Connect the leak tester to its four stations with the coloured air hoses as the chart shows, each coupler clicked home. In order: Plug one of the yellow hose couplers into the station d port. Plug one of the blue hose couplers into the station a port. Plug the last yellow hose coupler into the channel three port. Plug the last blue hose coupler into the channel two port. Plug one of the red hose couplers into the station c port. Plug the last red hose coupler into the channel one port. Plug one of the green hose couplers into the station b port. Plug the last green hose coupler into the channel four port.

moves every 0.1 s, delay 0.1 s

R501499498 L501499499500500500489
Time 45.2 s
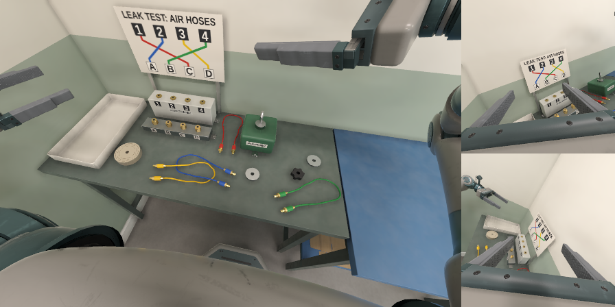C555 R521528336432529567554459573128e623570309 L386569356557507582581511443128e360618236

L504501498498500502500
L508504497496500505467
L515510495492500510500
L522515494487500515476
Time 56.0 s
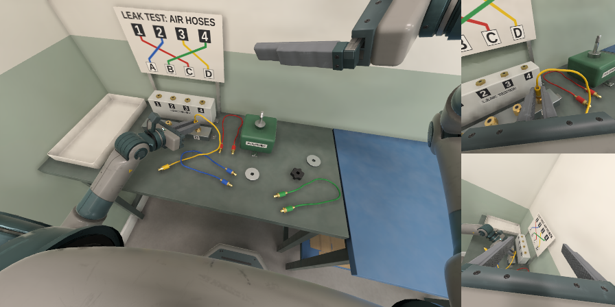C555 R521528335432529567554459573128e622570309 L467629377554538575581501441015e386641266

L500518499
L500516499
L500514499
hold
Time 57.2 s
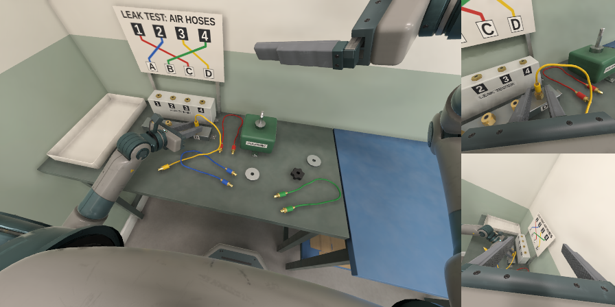C555 R521528335432529567554459573128e622569308 L467633376553544573581500441034e386641266

L500496497
L497492493
L492486487
L486477476497500499500
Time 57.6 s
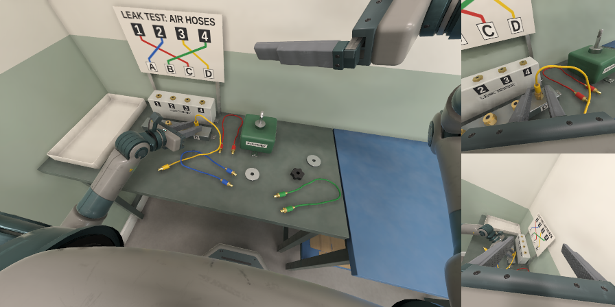C555 R521528335432529567554459573128e622569309 L466631375553544573581500441034e385640266

L484470466493499498500
L489472460483498497500
L498479459475496496500
L507490463468494496500e497484549
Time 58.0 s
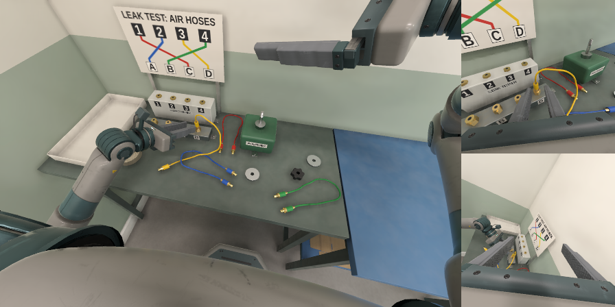C555 R521528335432529567554459573128e622569309 L463622363553554565582487444034e379635269

L512498466465493496500
L513503470464490495500
L512504473464488495500
L510504475465486494500e511486547
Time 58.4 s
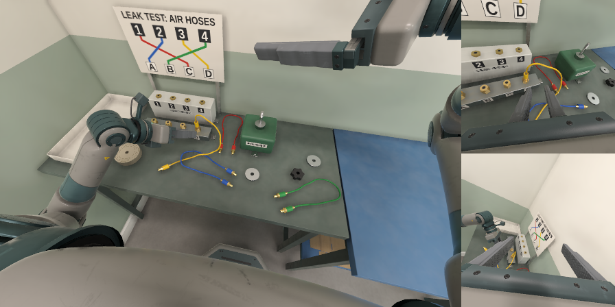C555 R521528335432529567554459573128e622569308 L466623355551571549585467459034e382632284

L508504476467484495500e499477542
L505505478468481495500e488469536
L503505478469480496500e484466531
L501505479469478496500e482466527
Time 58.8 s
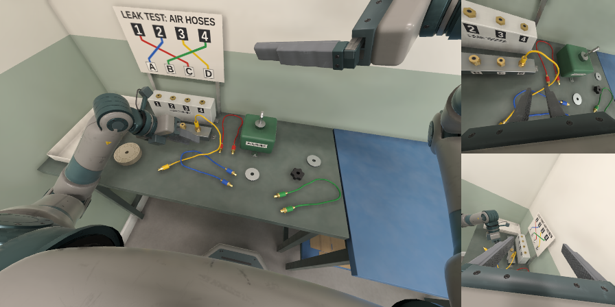C555 R521528335432529567554459573128e622569308 L468625348548582532588453490034e380624295

L500504480470477497500e482465524
L501504480471476497500e487470521
L502503480472475498500e491474519
L505502479472474499500e494475521
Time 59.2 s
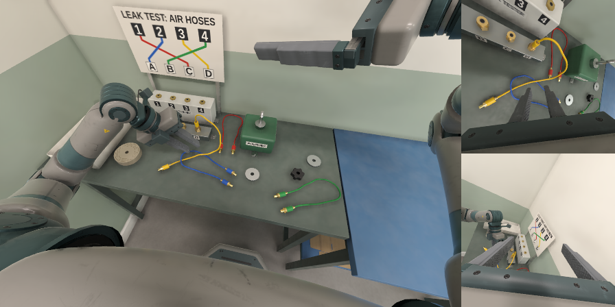C555 R521528335432529567554459573128e622569309 L469626342544588516584453527034e375615302

L508501477473474501500e498475523
L516499474473474502500e508480528
L525497470474474503500e516482534
L539494466476475504500e530484544
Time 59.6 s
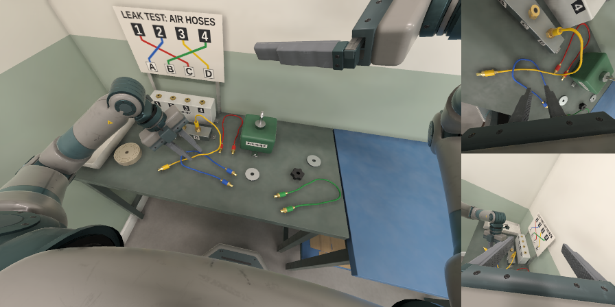C555 R521528335432529567554459573128e622569308 L473627335540591502572467561034e376608310

L550493463478477505500e543485550
L552500464479479506500e548491546
L547510468480481506500e546503533
L533518476482484505500
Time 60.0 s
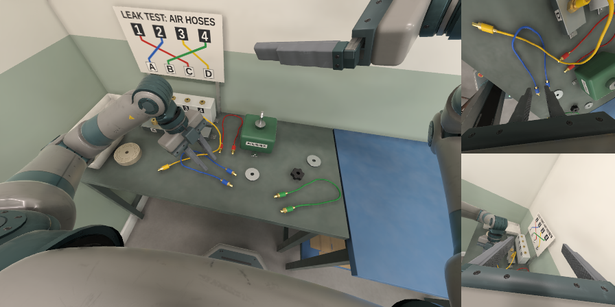C555 R521528335432529567555459573128e622569308 L489627323535593488554490583034e389605324

L520520484486488504500
L510515491
L504509496496496501500
hold
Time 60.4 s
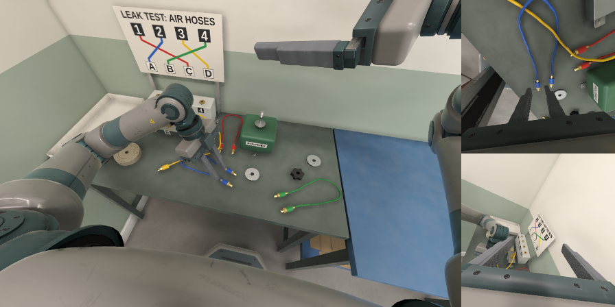C555 R521528335432529567554459573128e622569308 L492632321534592482547500588034e395608325

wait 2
L500499499
L500500499
L502504498498502498500
L503511498497504495500
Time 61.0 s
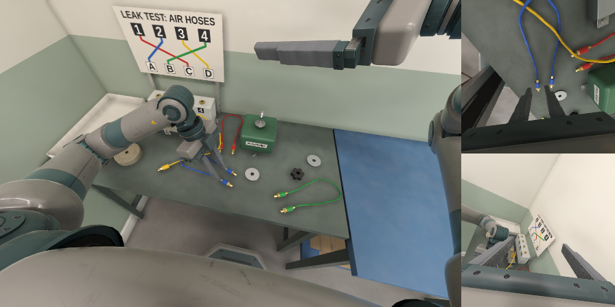C555 R521528335432529567554459573128e622569308 L492632321534592482547500588034e395609324

L507521496496506492500
L510529494496507491500
L512531492
L511526493498503496500
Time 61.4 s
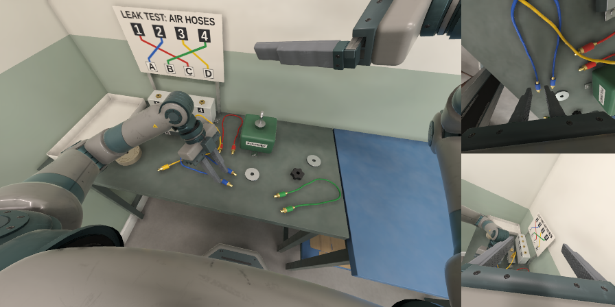C555 R521528335432529567554459573128e622569308 L495639320539589476552500585034e392614319

L508517494
hold
L502503498
L501500499500500500466
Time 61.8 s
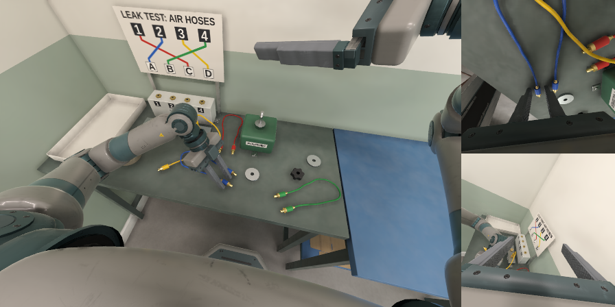C555 R521528335432529567554459573128e622569308 L497644318541587474554500584034e393617317

L500500499
hold
hold
hold
